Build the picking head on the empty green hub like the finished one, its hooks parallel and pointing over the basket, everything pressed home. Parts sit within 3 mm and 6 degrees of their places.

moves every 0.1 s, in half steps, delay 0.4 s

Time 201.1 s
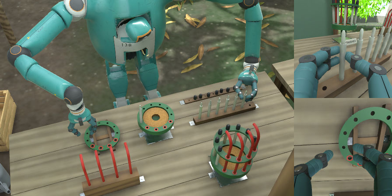C549 R421799462501600499596499529037t500472646i512527647m488527647e361730507 L598796504469507405405501531006t500511645i512488646m488488646e604724588

L441440531
L418458537e500458540
L403470527499502502500
L396476510499504502500
L396476492
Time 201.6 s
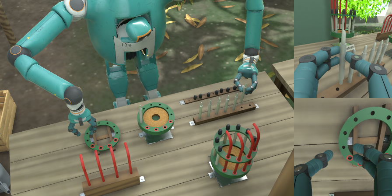C549 R421799462501600499596499529037t500472646i512527647m488527647e361730507 L595783506470507405405501530006t500511645i512488646m488488646e605713596

L394484479500506500500
L393486473
L393484473500504500500e496516446
L395484472500504500500
L397484472500506500500
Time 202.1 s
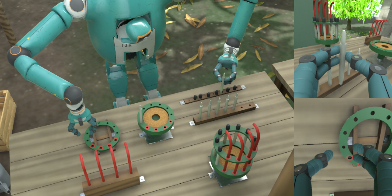C549 R421799462501600498596499529037t500472646i512527647m488527647e360730507 L569775511469507405405500531006t500511645i512488646m488488646e605707601

L395488472
L396484473501504498500e479526418
L396484473501504498500e470524410
L396486473500504500500e462528406
L395488472500504500500e451532404
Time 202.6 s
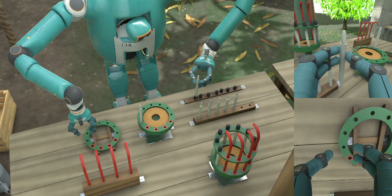C549 R421799462501600499596499529037t500472646i512527647m488527647e361730507 L540771503464507407407500536006t500511645i512488646m488488646e604713587

L395494472e441536403
L395494472e431536406
L396498470e423536412
L406504458e422530425
L421508447e429522438
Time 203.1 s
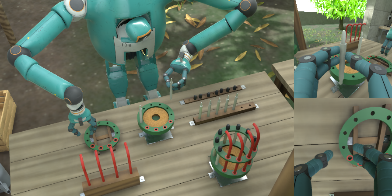C549 R421799462501600499596499529037t500472646i512527647m488527647e361730507 L511767496461508408408500539006t500511645i512488646m488488646e595721563

L447512446e447514457
L471510454e467506477
L488506471
L497502492
hold
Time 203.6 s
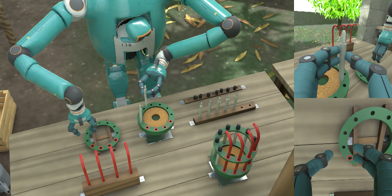C549 R421799462501600499596499529037t500472646i512527647m488527647e361730507 L485767486461508408408500539006t500511645i512488646m488488646e575729541

hold
L498504496
L495510493
L495516496
L498520499
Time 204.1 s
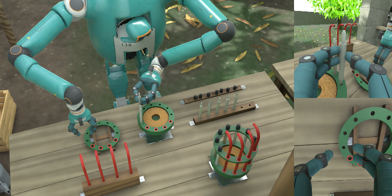C549 R421799462501600499596499529037t500472646i512527647m488527647e361730507 L481769480461508408408500539006t500511645i512488646m488488646e570730538

L500514500
hold
hold
L500514500t500473484i500523489m500522489
L500526500t500466476i500529484m500529484
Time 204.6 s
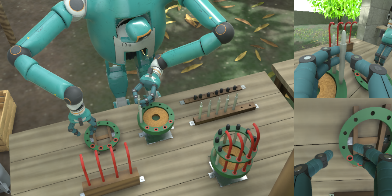C549 R421799462501600499596499529037t500472646i512527647m488527647e361730507 L481772479461508408408500539006t500511645i512488646m488488646e569732538

L500530500t500465476i500530484
L500524500503500500500m500529484e494508498
L502528501507500498500
L502534501
L503534503
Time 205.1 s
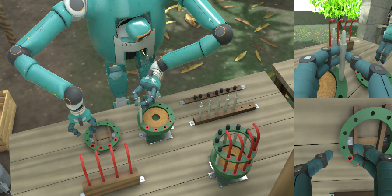C549 R421799462501600499596499529037t500472646i512527647m488527647e361730507 L481775479461508408408500539005t500511645i512488646m488488646e569735539

L505530504
L505520504
L506508502504500498500
L504498501500500500500
L503490503
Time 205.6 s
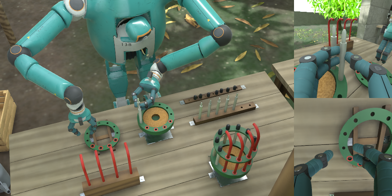C549 R421799462501600499596499529037t500472646i512527647m488527647e361730507 L480776478461507408408500540005t500510645i512489646m488488646e568736538

L503490503
hold
hold
hold
hold
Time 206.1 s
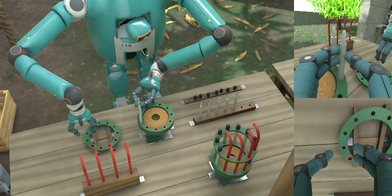C549 R421800462501600499596499529037t500472646i512527647m488527647e361731507 L480776479461508408408500539005t500510645i512489646m488488646e569735538

hold
L500502500
L500506500t500472483i500523488m500522489
Lt500490495i500508497m500508497
Lt500501500i500499500m500499500
Lt500502500i500498500m500498500
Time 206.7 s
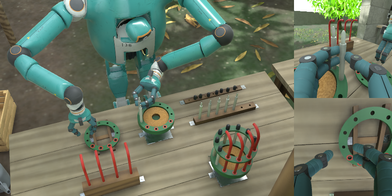C549 R421799462501600498596499529037t500472646i512527647m488527647e361730507 L481775479461507408408500539005t500510645i512488646m488488646e569735539

Lt500503500i500497500m500497500
Lt500503500i500497500m500496500
Lt500505500i500496500m500496500
L500502500i500498500m500498500
hold
hold
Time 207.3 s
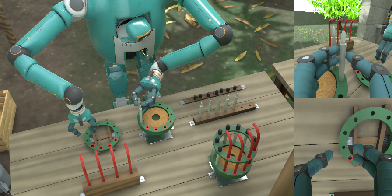C549 R421799462501600499596499529037t500472646i512527647m488527647e361730507 L481775479461507408408500540011t500514645i512485647m488485646e569735539

L502502504t500504500i500496500m500497500
L509502521e509498505
L521502540e521498516
L548502552e543496532
L571508556500498500500e560494550
L588514545e568488559
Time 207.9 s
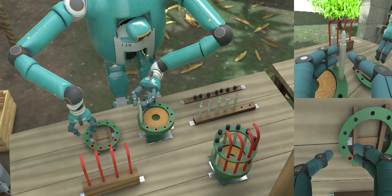C549 R421799462501600499596499529037t500472646i512527647m488527647e361730507 L481775479461507408408500540019t500519645i512482647m488482646e569735539

L596514533499498502500e567480566
L598516527500498500500e563476568
L598514527500498500500e557472571
L598516527500498500500e550474573
L601514527e545470573
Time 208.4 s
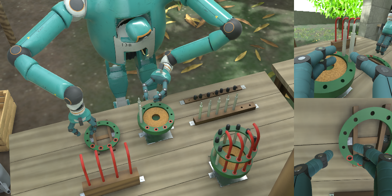C549 R421799462501600498596499529037t500472646i512527647m488527647e361730507 L495777491461507408408500539025t500522645i512479647m488480646e581733548

L601516527500498500500e539470571
L598516527500496500500e532474567
L598514527e524474564
L601514527e520474560
L598516527500498500500e515478553
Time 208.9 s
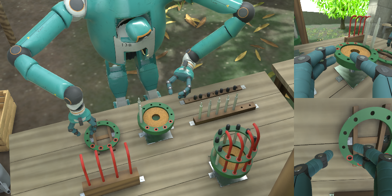C549 R421799462501600499596499529037t500472646i512527647m488527647e361730507 L522781498463507407407500537025t500522645i512479647m488480646e596726568

L600518528500496500500e510482546
L600514526
L597514526500498500500e507494546
L598516527500496500500
L600516526
